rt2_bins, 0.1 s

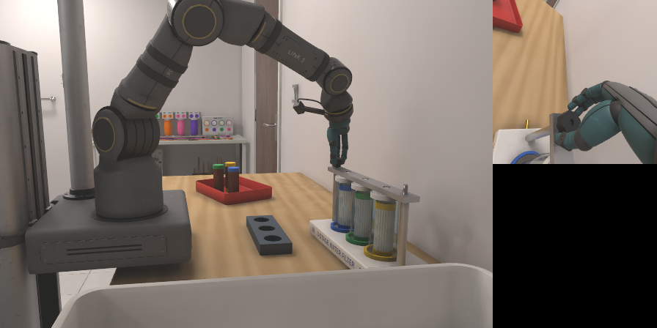R 533 76 184, -1 -2 -100, 62 79 -2, 38, tips 13 14 105, 20 65 106, 5 64 105. Base. Camera 144 -812 328, 18 97 -16, 98 -19 0

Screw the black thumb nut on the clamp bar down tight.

0 128 128 129 128 129 170 135 128 128 128 128 128 128 128 128 128 128 128 128
